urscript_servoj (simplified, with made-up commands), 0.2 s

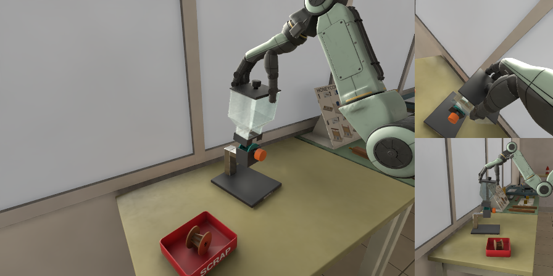R joints -2 31 116 16 -105 -13, 667 98 1113, 11 4 -99, 90 42 12, 98, tips 20 3 151, 32 124 148, 2 116 153, -22 111 147. Torso joints 677. Base. Camera 140 484 1260, 84 -36 -41, -41 -91 -5
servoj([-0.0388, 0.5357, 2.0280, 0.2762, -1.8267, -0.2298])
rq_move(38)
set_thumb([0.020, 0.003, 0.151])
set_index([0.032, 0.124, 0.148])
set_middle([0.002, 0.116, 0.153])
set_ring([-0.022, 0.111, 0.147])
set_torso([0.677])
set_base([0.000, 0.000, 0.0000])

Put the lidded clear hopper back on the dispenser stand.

servoj([-0.0305, 0.5532, 1.9948, 0.3011, -1.8544, -0.2427])
rq_move(71)
set_thumb([0.019, 0.021, 0.152])
set_index([0.032, 0.116, 0.150])
set_middle([0.002, 0.109, 0.153])
set_ring([-0.021, 0.106, 0.147])
set_base([0.000, 0.000, 0.0002])
